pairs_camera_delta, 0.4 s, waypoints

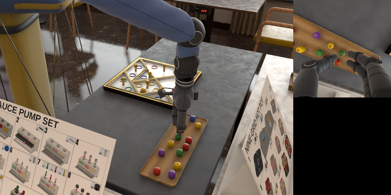R 119 102 1091, -2 81 58, 6 -58 81, 27, tips 0 -25 177, 15 24 178, -15 24 178. Base. Camera 737, 2 -85 -53

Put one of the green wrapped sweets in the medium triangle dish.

position x=+0 y=+22 z=+15 rotation rx=-0.5 ry=+0.0 rz=-0.1 grip=+1 thumb thumb_x=+0 thumb_y=+0 thumb_z=+0 index index_x=+0 index_y=+0 index_z=+0 middle middle_x=+0 middle_y=+0 middle_z=+0 | base forward=+0 left=+0 turn_left=+0.0
